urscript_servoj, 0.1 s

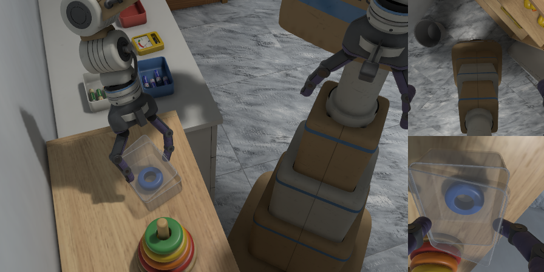R joints 105 -4 131 83 71 7 41, 448 -313 63, 13 36 -92, -89 44 5, 65, tips 0 -55 144, 0 26 149. L joints 140 -14 -118 80 -56 54 -81, 346 -1 274, 0 0 -100, 0 -100 0, 126, tips 0 75 146, 0 -74 147. Torso joints 678. Camera 827 -15 721, -57 -28 -78, -44 90 0
servoj([1.8346, -0.0668, 2.2826, 1.4525, 1.2474, 0.1281, 0.7149]) # right
rq_move(124) # right
set_thumb([0.000, -0.055, 0.144]) # right
set_index([0.000, 0.026, 0.149]) # right
servoj([2.4394, -0.2426, -2.0523, 1.4027, -0.9755, 0.9393, -1.4140]) # left
rq_move(0) # left
set_thumb([0.000, 0.075, 0.146]) # left
set_index([0.000, -0.074, 0.147]) # left
set_torso([0.678])

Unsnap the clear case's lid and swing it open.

servoj([1.8673, -0.1297, 2.2552, 1.5570, 1.2101, 0.0288, 0.6483]) # right
rq_move(208) # right
set_thumb([0.000, -0.038, 0.146]) # right
set_index([0.000, 0.002, 0.141]) # right
servoj([2.4405, -0.2421, -2.0523, 1.4028, -0.9759, 0.9407, -1.4144]) # left
